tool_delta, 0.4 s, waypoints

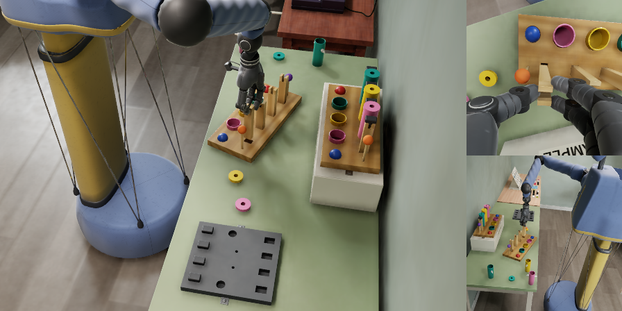R 60 1170 1413, 2 100 2, 50 -2 86, 13, tips 0 -17 176, 15 18 178, -15 18 178. Base. Camera 1353, 0 70 71, 100 -1 0

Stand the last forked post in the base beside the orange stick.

R498498516497500500487t500512495i500490496m500491496 B500500500
